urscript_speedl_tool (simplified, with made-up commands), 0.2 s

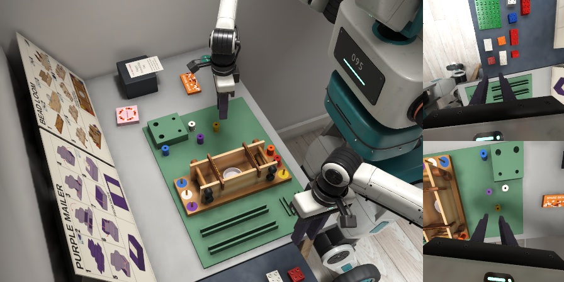R 32 1000 931, 1 100 0, -13 0 99, 31. L 215 957 492, -13 99 -5, -91 -14 -38, 31. Base. Camera 1114, 0 78 63, 100 0 0

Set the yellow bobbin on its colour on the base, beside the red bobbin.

right: speedl(in_tool([0.055, 0.052, 0.165, 0.02, 0.00, -0.30]), a=5)
right: rq_move(193)
left: speedl(in_tool([0.000, 0.000, 0.000, 0.00, 0.00, 0.00]), a=5)
left: rq_move(194)
set_base([0.000, 0.000, 0.00])
